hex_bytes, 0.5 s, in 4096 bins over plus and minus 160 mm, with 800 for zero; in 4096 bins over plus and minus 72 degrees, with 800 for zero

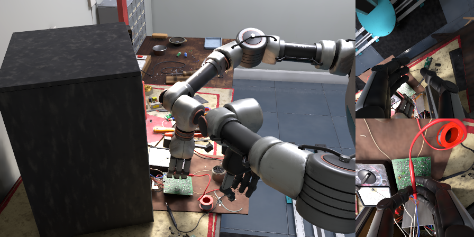R -26 853 980, -19 98 -1, 4 0 -100, 3, tips 0 -12 145, 23 9 147, 0 9 147, -23 10 147. L 137 737 766, 0 100 0, -72 -1 -69, 23, tips 0 21 145, 23 -19 146, 0 -19 147, -23 -19 146. Camera 934, -1 55 83, 100 2 0

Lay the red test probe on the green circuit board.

82F7D889C7F87FA823FFF800800800800800800800800800800800800800800800800800800D24800800800800800800800800800800800800
